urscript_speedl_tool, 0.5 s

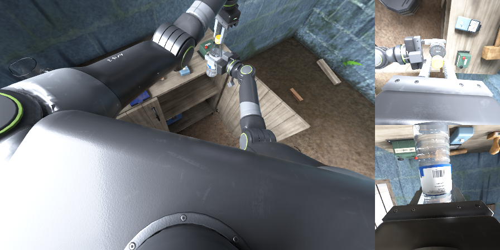R 121 543 571, -58 22 79, -81 0 -59, 59. L 130 440 557, 0 100 1, -49 0 87, 31. Camera 1555, 0 93 36, 100 0 0

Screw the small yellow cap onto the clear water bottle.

speedl(in_tool([0.000, 0.000, 0.000, 0.00, 0.00, 0.00]), a=5) # right
rq_move(131) # right
speedl(in_tool([-0.002, 0.005, -0.001, 0.01, 0.01, 1.95]), a=5) # left
rq_move(199) # left
